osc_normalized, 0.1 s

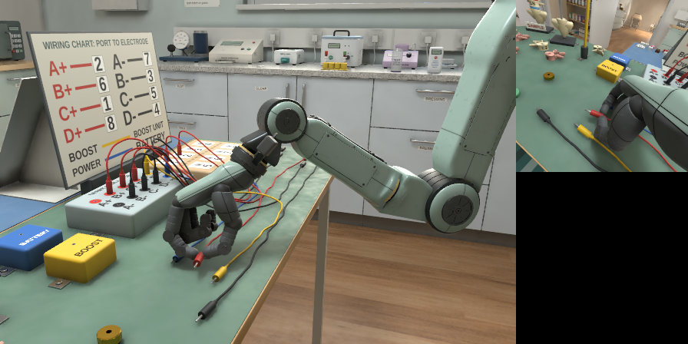R 527 312 734, -11 37 -92, 98 21 -3, 0, tips 21 43 128, 25 66 131, 8 53 77, -13 50 69. Base. Camera 235 881 1084, 31 -90 -30, -94 -33 1

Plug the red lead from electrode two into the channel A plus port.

[0.066, -0.030, 0.119, -0.046, -0.033, 0.012, 1.00, 0.000, 0.000, 0.000, 0.000, 0.000, 0.000, 0.000, 0.000, 0.000, 0.000, 0.000, 0.000, 0.000, 0.000, 0.000]
